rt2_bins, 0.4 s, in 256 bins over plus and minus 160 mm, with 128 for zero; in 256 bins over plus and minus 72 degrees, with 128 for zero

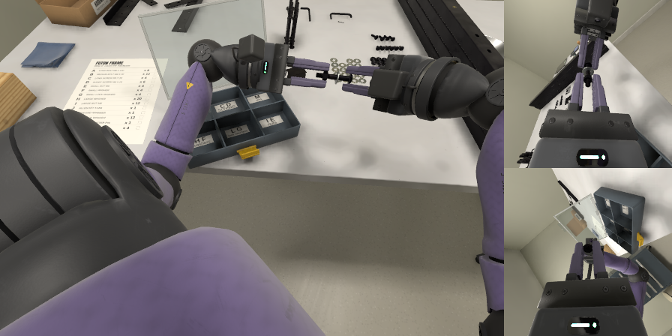R 426 193 165, 6 90 -43, -44 -36 -82, 14. L 396 234 163, 63 -77 -1, -50 -40 -77, 13. Camera 109 56 405, 34 41 -85, 76 -65 0

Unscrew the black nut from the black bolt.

0 128 128 128 128 128 128 255 128 128 128 72 186 113 242
